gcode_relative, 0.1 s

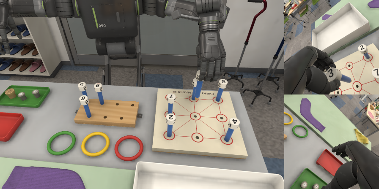R 410 -335 302, 0 0 -100, 100 0 0, 96, tips 15 -12 123, 21 106 124, 4 106 125, -13 107 122, -28 104 102. L 585 361 252, 0 0 -100, -100 0 0, 26, tips 16 -25 124, 21 -67 125, 5 -66 125, -12 -78 122, -27 -80 109. Camera 1120 171 661, -74 -2 -68, 1 100 -4

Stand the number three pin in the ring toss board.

T1 G91 G1 X0.1 Y0.4 Z0.1
T2 G91 G1 X0.5 Y20.3 Z-12.7 A0.0 B0.0 C0.0 S11.3
